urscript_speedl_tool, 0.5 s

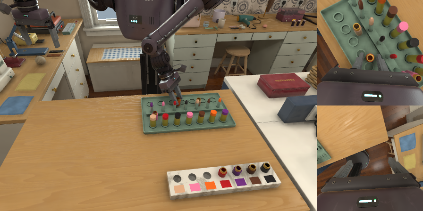R -445 317 719, 0 100 0, -98 0 18, 110. L 99 581 701, 42 88 -23, -49 0 -87, 38. Base. Camera 1500, 1 66 75, 100 -1 0

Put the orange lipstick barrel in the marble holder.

speedl(in_tool([0.000, 0.000, 0.000, 0.00, 0.00, 0.00]), a=5) # right
rq_move(0) # right
speedl(in_tool([0.001, 0.000, -0.002, 0.00, 0.00, 0.00]), a=5) # left
rq_move(254) # left
set_base([0.000, 0.000, 0.000])
